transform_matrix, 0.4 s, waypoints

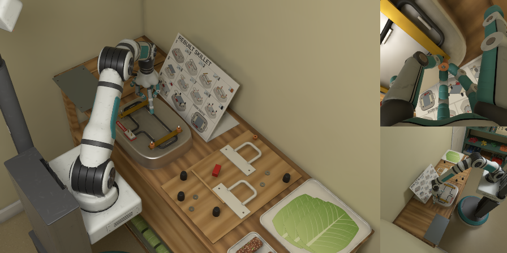R 555 401 109, 0 0 -100, 99 -15 0, 14, tips 0 -15 147, 94 -31 143, 8 12 147, -9 13 147, -98 -32 141. Base. Camera -269 -794 1556, 44 49 -75, 77 -64 4
matrix: 0.151 0.988 -0.002 0.555 0.988 -0.151 -0.002 0.401 -0.003 -0.002 -1.000 0.109; gripper: 0.014; thumb: 0.000 -0.015 0.147; index: 0.094 -0.031 0.143; middle: 0.008 0.012 0.147; ring: -0.009 0.013 0.147; little: -0.098 -0.032 0.141
base: 0.000 0.000 0.000

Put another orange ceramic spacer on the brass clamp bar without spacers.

matrix: 0.151 0.989 -0.002 0.555 0.989 -0.151 -0.002 0.401 -0.002 -0.002 -1.000 0.090; gripper: 0.001; thumb: 0.000 -0.015 0.146; index: 0.094 -0.030 0.144; middle: 0.008 0.012 0.146; ring: -0.009 0.012 0.146; little: -0.099 -0.032 0.141
